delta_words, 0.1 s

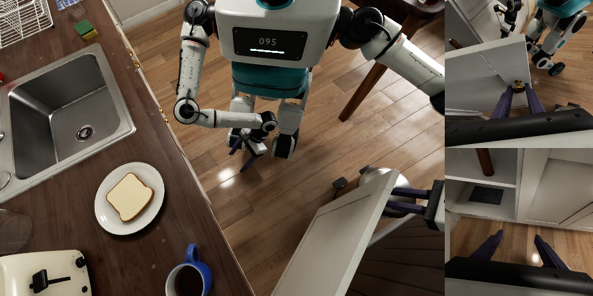R -43 894 346, -50 82 -27, -47 1 88, 87. L 418 723 138, -58 75 33, 58 9 81, 34. Camera 1469, -11 90 42, 99 12 0

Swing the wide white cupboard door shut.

R right 17 down 11 away 39 tipaway 3 cw 3 tipright 4 L right 2 ccw 1 close 34
